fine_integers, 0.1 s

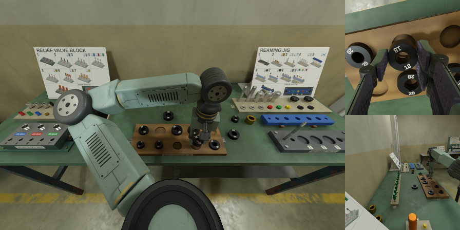R 489 -103 74, 0 0 -100, 20 98 0, 40. Base. Head 0 46. Camera 236 1 475, 69 0 -72, 0 -100 0
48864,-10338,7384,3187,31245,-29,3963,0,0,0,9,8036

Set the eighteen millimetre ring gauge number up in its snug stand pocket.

48876,-10085,6646,3084,31238,-58,3078,7,0,0,1,8036
